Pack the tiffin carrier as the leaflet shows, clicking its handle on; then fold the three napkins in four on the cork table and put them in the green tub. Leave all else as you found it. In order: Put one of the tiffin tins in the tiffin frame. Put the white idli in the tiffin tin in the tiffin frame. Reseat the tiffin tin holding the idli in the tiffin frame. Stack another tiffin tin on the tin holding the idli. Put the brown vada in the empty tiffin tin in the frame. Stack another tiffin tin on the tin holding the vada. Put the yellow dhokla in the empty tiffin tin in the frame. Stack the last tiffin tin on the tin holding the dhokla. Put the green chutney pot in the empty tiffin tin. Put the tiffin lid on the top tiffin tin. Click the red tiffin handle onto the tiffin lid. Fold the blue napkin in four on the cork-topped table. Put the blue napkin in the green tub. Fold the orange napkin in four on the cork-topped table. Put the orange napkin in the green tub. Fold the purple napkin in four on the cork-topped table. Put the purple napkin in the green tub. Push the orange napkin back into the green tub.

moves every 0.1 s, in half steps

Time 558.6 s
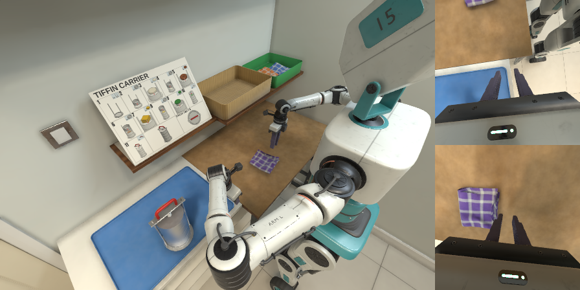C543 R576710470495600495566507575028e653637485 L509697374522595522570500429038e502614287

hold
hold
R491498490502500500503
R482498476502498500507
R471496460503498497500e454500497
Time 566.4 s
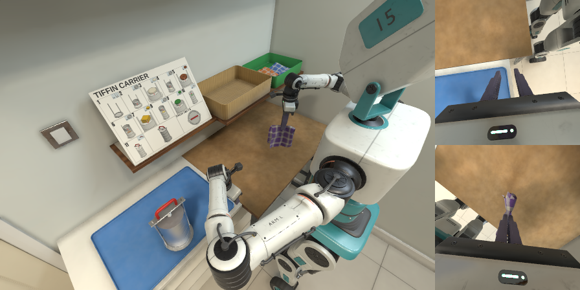C543 R581671463500600500518500598003e650620488 L509697374522595522570500429038e502614287

hold
hold
hold
hold
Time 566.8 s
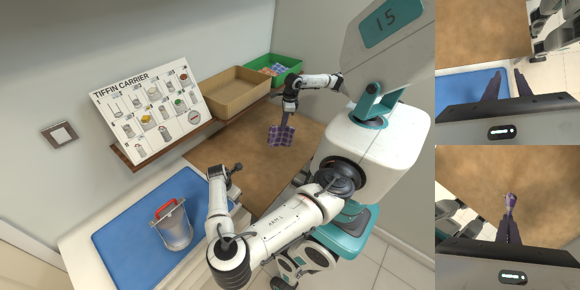C543 R581671463500600500518500598003e650620488 L509697374522595522570500429038e502614287

hold
hold
hold
hold
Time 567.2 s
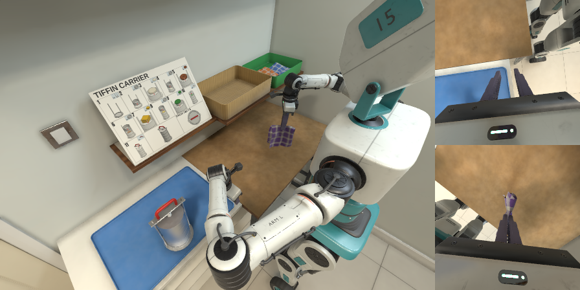C543 R581671463500600500518500598003e650620488 L509697374522595522570500429038e502614287

hold
hold
hold
hold
R504488507502496501500e509480502
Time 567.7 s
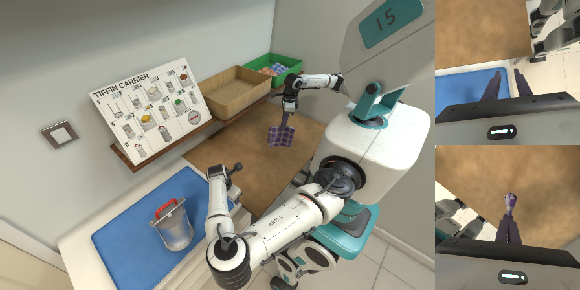C543 R582670463500600500518500598003e650620488 L509697374522595522570500429038e502614287

R508476515507492504500e519460503
R514462523510488506500
R518452531512484507500 L500500500
R519444536515480509500
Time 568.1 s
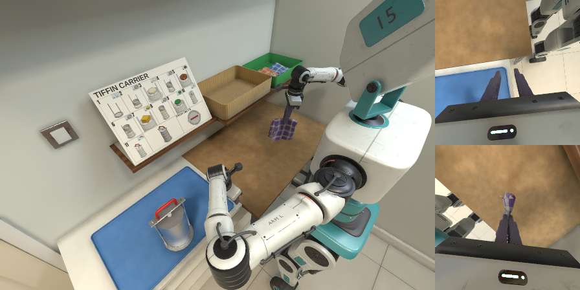C543 R585661469494599509507492599003e656613489 L510697374522595522570500429038e501613288

R522440538516480508500
R522438538518480508500
R522440538519480510500
R520440538517480510500
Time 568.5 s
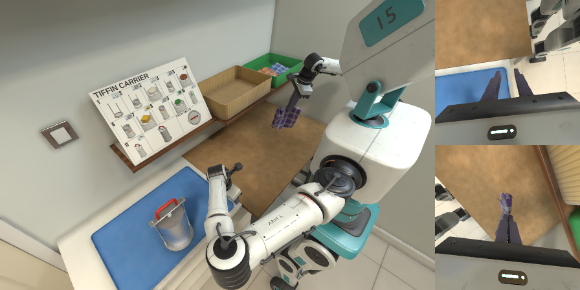C543 R590647477484597520493478597003e665608488 L509697374522595522570500429038e501613288

R519438536516480508500
R519438536516480508500
R519438536517480510500
R520440538517480510500
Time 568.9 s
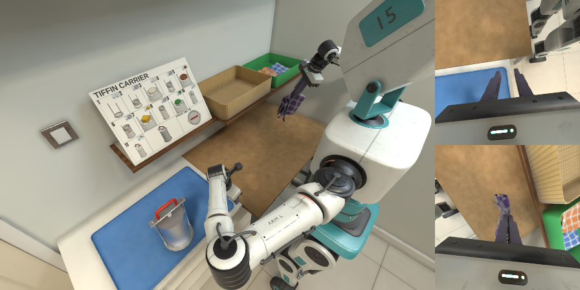C543 R594633486473592529480465592003e675605486 L509697374522595522570500429038e501613288

R520440540516480508500
R520440547518484506500
R519440551519486503500
R518444555519486503500
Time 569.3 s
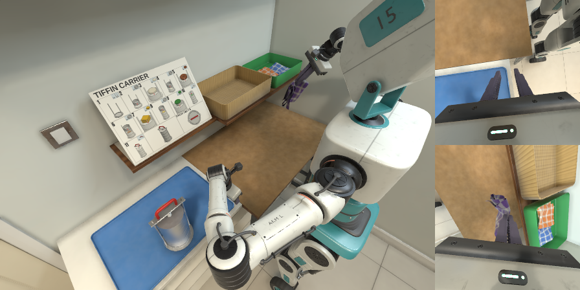C543 R598620496465586537470452583003e683604483 L509697374522595522570500429038e501613288

R517444560519488503500
R517444562521488503500
R516444562521488503500
R517444560521488503500
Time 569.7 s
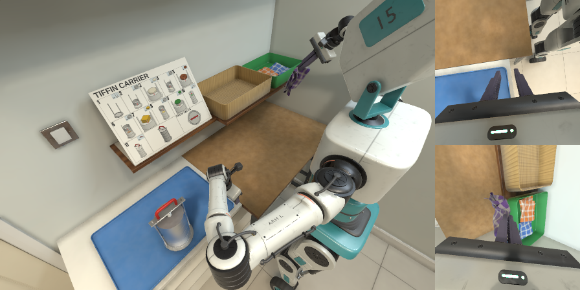C543 R602608510459579546464440571003e687603481 L509697374522595522570500429038e501613288

R517442560521488503500
R517444560519490501500
R516444562519490501500
R512446563521488503500
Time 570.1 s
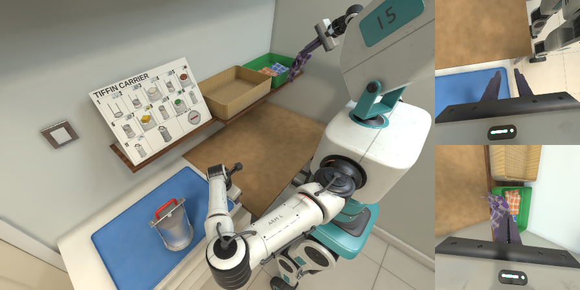C543 R606595523453571553459430558003e688602481 L509697374522595522570500429038e501613288

R509452562521488503500
R504464567517494504500
R497474571514498505500
R487486573512502505500
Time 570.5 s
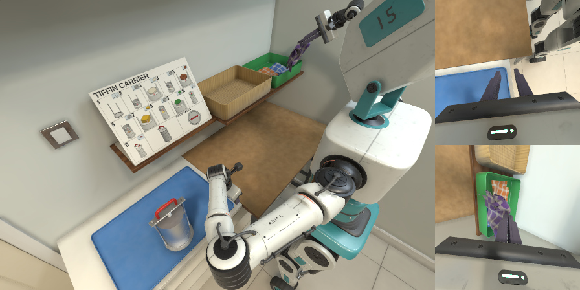C543 R606588539449563559459422548003e687602481 L509697374522595522570500429038e501613288

R482496577510504506500
R479500580508504506500
R476502578508504506500
R476506578510506506500
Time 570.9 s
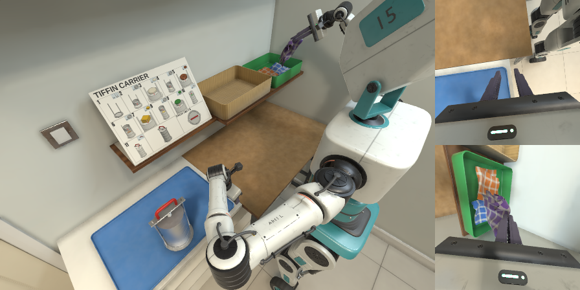C543 R602588556448557564464418544003e681603483 L509697374522595522570500429038e501613288

R476510576510506508500
R471516573508504508500
R468520570508502506500
R465526566507502504500
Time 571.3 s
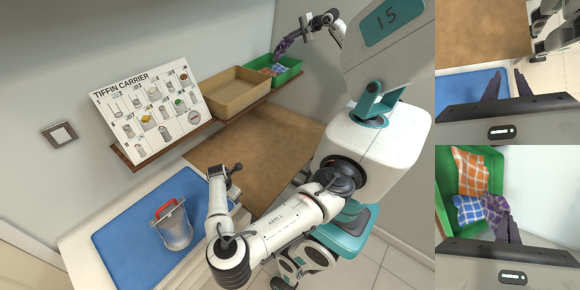C543 R595592573447551568469414540003e675604486 L509697374522595522570500429038e501613288

R462530563507500504500
R460534562508500506500
R460534562508500506500
R463532557508500506500
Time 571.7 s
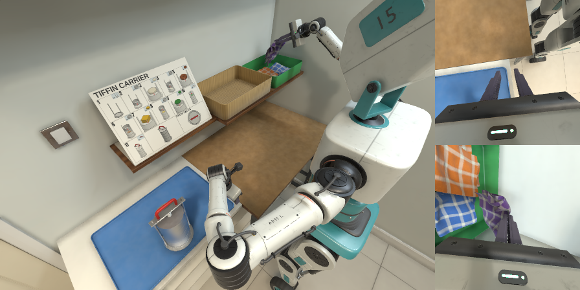C543 R587599587445546570472411536003e665606488 L509697374522595522570500429038e501613288

R467526548
R476518535503502503500
R485510522503502503500
R494506510502500501500
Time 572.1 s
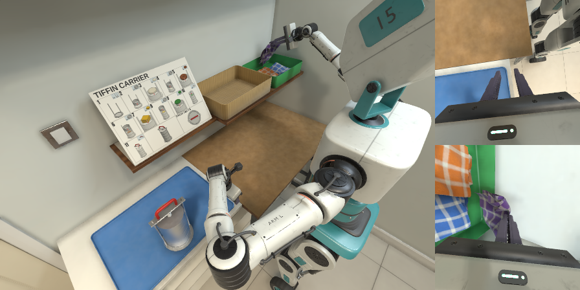C543 R582603594445543572474410534003e657607489 L509697374522595522570500429038e501613288

hold
hold
hold
hold
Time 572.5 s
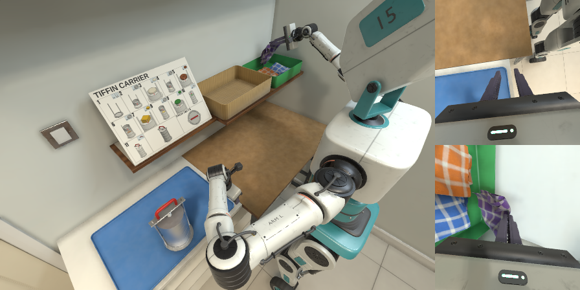C543 R582603594445542572474409534003e657607489 L509697374522595522570500429038e501613288

hold
hold
hold
R497506503
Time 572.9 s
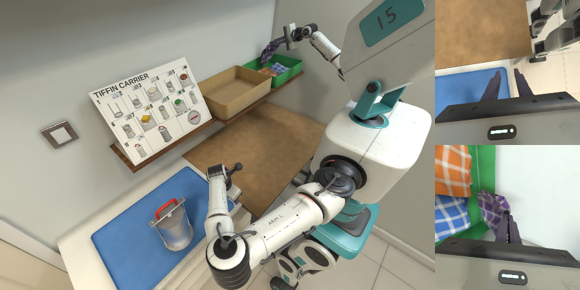C543 R582603594445542572474409534003e657607489 L509697374522595522570500429038e501613288

R496514507502500501500
R494526510
R496534509
R502538500498500499500
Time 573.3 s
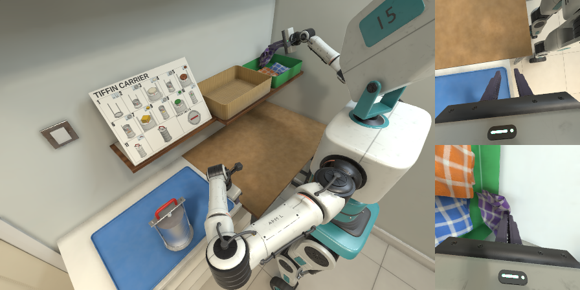C543 R581610595445542572474409533003e657609489 L509697374522595522570500429038e501613288

R512538489493500496500
R519534479489500490500
R521526476487500489500
R520522474485500489500
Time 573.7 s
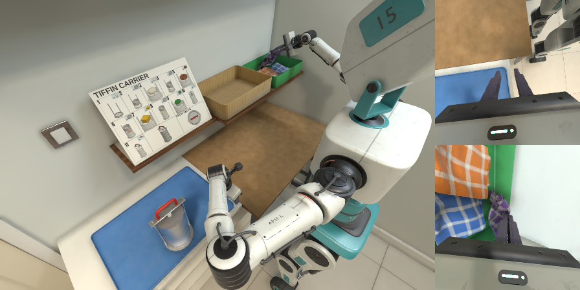C543 R586616591448551568469414541003e661611489 L509697374522595522570500429038e501613288

R518518475485498489500
R521518476487500489500
R520520474487500491500
R518520475487500491500
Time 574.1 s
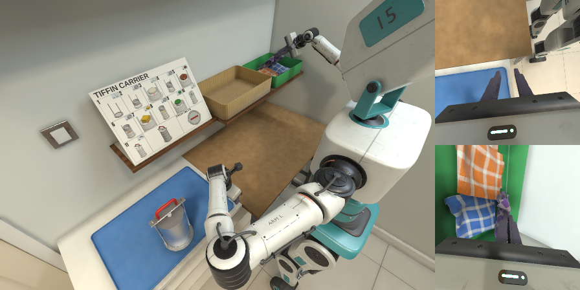C543 R590621585452562562463421549003e664610488 L509697374522595522570500429038e501613288

R519520477485500489500
R517522477487500489500
R513524478487500489500
R516526482487500489500
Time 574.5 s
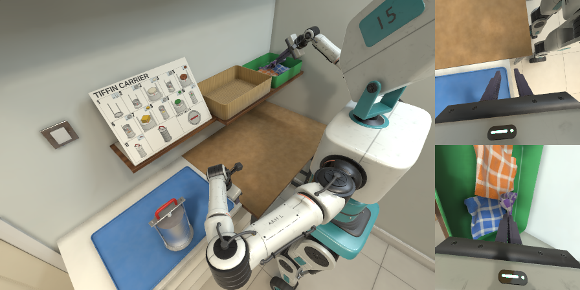C543 R594626580457571556457430557003e664609488 L509697374522595522570500429038e501613288

R514526482485500489500
R512528483485500489500
R511528485487500489500
R509526487489500490500
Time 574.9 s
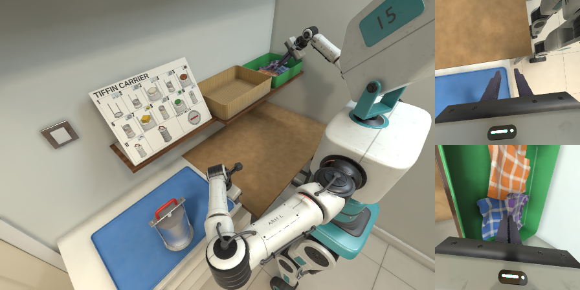C543 R596632577464580548451440563003e661608488 L509697374522595522570500429038e501613288

R507522488490500492500
R506516492492500494500
R503510495495500495500
R501506498
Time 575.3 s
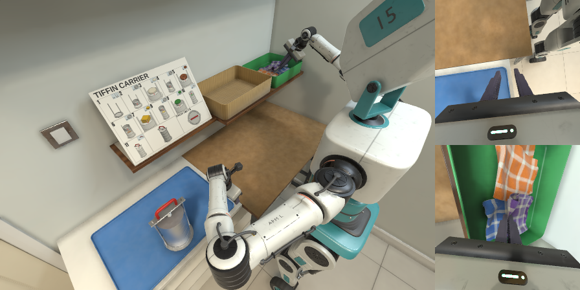C543 R597635575467584543449445566003e659607489 L509697374522595522570500429038e501613288

R502502500
hold
hold
hold
R505500495
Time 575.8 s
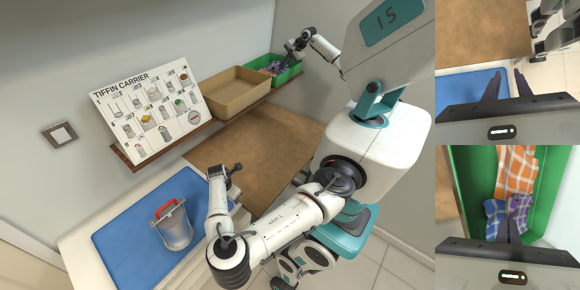C543 R597635575467584544449445566003e659607489 L509697374522595522570500429038e501613288

R508500490
R510500489
R508498490
hold
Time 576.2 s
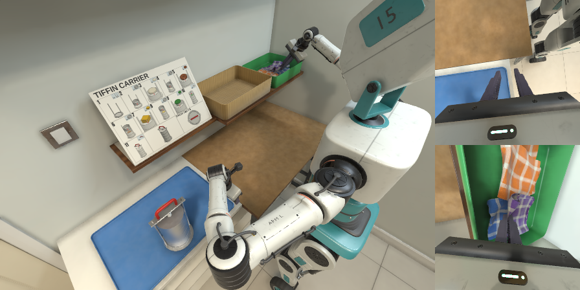C543 R599635573467584544449445566003e663608488 L509697374522595522570500429038e501613288

hold
hold
hold
R501496498500500500511
R503492495500500500518
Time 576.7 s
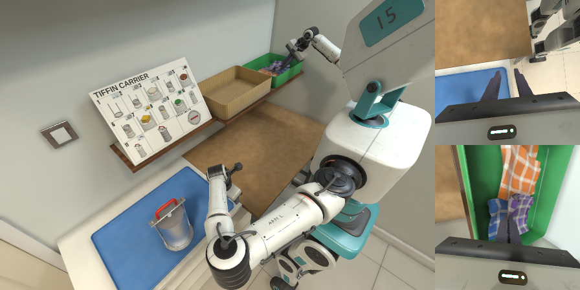C543 R599634572467584544449445566003e663608488 L509697374522595522570500429038e501613288

R503490495
R505492495500500500525
R505494495
R505494495500500500512
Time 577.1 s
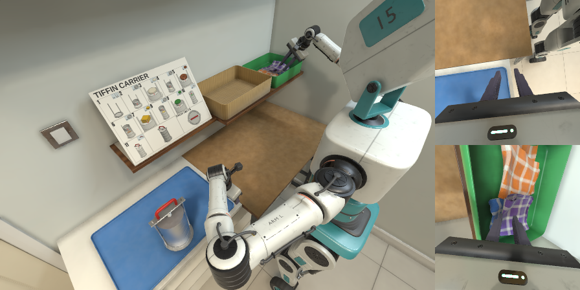C543 R600633571467584544449445566034e665608488 L509697374522595522570500429038e501613288

R503494495
R503492495
R503490495
R505488495
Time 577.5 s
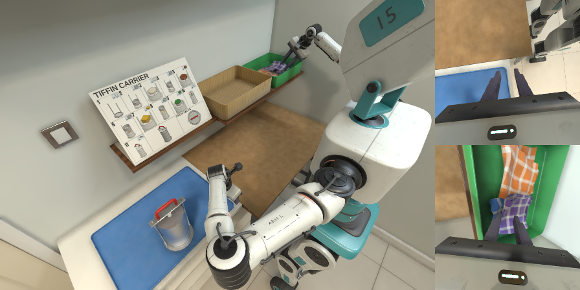C543 R601631570467584544449445566034e666607488 L509697374522595522570500429038e501613288

R506480492
R508472490498500500503
R508462490
R508456490
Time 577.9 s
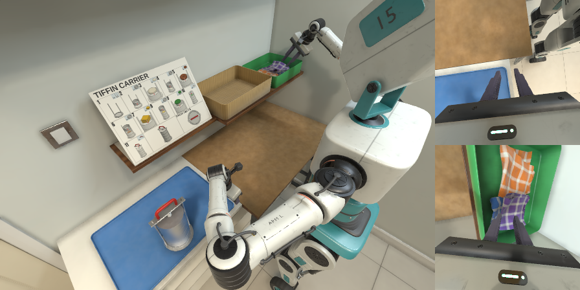C543 R603623568467584543449445567034e666605488 L509697374522595522570500429038e501613288

R508452490
R506450492
R503456497
R501466498
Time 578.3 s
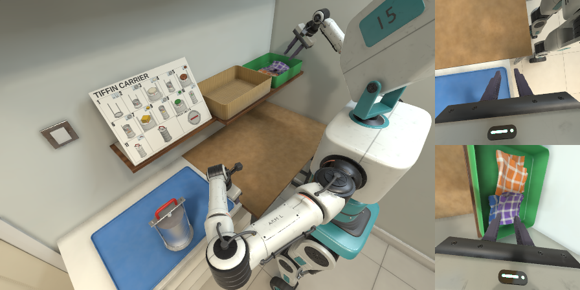C543 R604613567467584543449446567037e664600487 L509697374522595522570500429038e501613288

R500482498
hold
hold
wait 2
R494504501499502502500
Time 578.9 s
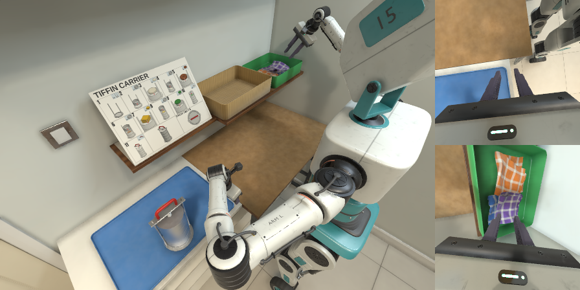C543 R604612566467584543450445567037e663598487 L509697374522595522570500429038e501613288

R484508500495506505503
R473512499490512511500
R465514499487518514506
R461518500485520516500
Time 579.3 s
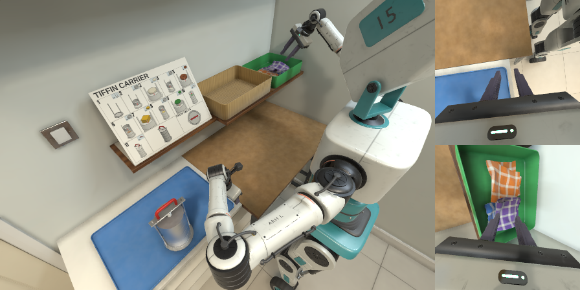C543 R597615566464584540462448576043e659598488 L509697374522595522570500429038e501613288

R457520500484520516504
R457520500484520516500
R457518500485520516503
R459518500485520516500
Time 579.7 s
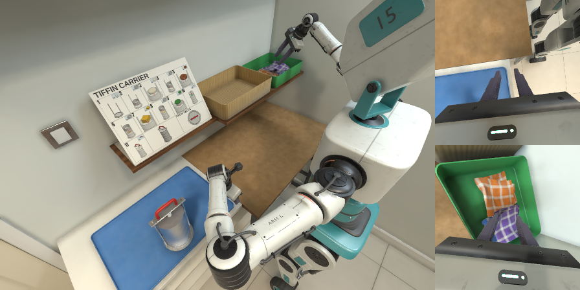C543 R588619566459584535481454587050e652599488 L509697374522595522570500429038e501613288

R459518500485520516503
R457518500485520516500
R457518500484518518504
R457518500484518518500
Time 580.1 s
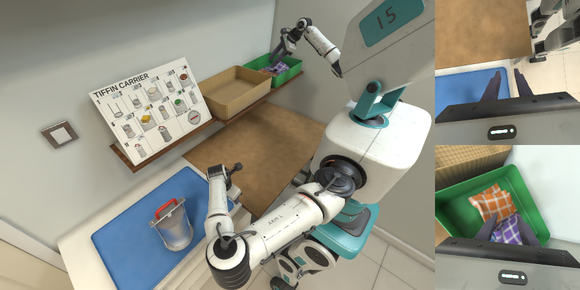C543 R578623567453582532500464593057e647600488 L509697374522595522570500429038e501613288

R459518500485520516503
R459518500485520516500
R457518500485520516503
R457518500484520516500
